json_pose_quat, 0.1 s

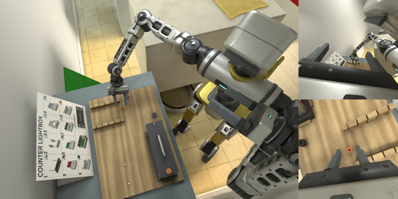R 374 -413 906, 34 41 -85, 76 -65 0, 44. L 298 18 1430, 0 -100 -6, -84 3 -53, 110. Base. Camera 576 43 1845, -31 -34 -89, -69 72 -3
{"right": {"position": [0.374, -0.413, 0.906], "rotation": [0.117, -0.872, -0.404, -0.250], "gripper": 0.044}, "left": {"position": [0.298, 0.018, 1.430], "rotation": [0.330, 0.352, -0.638, 0.601], "gripper": 0.110}, "base": [0.000, 0.000, 0.000]}

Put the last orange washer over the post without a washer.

{"right": {"position": [0.374, -0.412, 0.903]}}
